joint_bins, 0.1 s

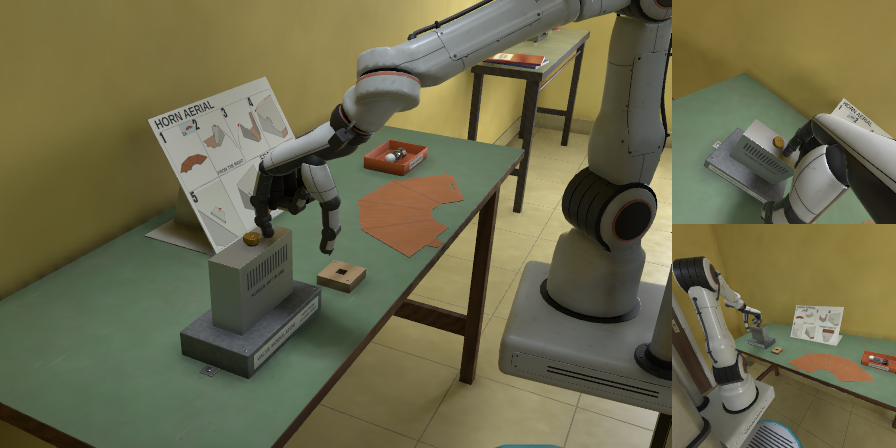R joints -40 -4 117 -51 53 53, 511 271 186, 1 0 -100, 100 -10 1, 58, tips 21 10 177, 21 116 178, 9 62 105, -14 57 94, -31 56 85. Torso joints 462. Camera 99 1145 667, 33 -84 -43, -93 -37 2

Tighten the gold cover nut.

128 128 128 128 128 128 112 128 128 128 128 129 128 128 128 128 128 128 128 128 128 128 128
